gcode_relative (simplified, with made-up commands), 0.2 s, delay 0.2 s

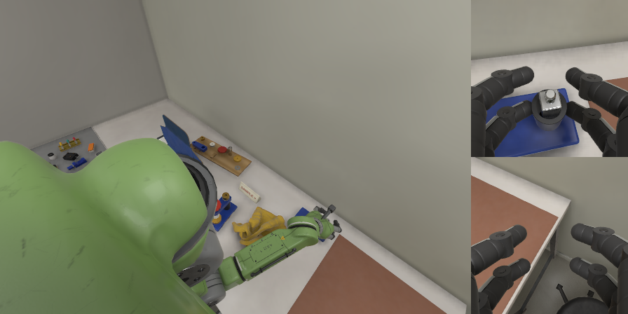R 492 -423 1121, 58 39 -71, 56 -83 0, 40, tips 18 -28 146, 18 28 147, -18 28 147, -18 -28 147. L 574 97 942, 78 -8 -62, -10 -99 0, 28, tips 18 22 147, 18 -22 147, -18 -23 146, -18 23 146. Base. Head 51 45. Camera 84 61 1638, 44 55 -71, 78 -63 0

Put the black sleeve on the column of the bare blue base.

T1 G91 G1 X0.0 Y0.0 Z0.0 A0.0 B0.0 C0.0 S40.0
T2 G91 G1 X-0.2 Y0.1 Z0.4 A0.0 B0.0 C0.0 S39.2
T2 M100 (thumb) 0.0 7.6 0.0
T2 M100 (index) 0.0 -7.0 0.0
T2 M100 (middle) 0.0 -8.0 1.1
T2 M100 (ring) 0.0 7.8 1.6
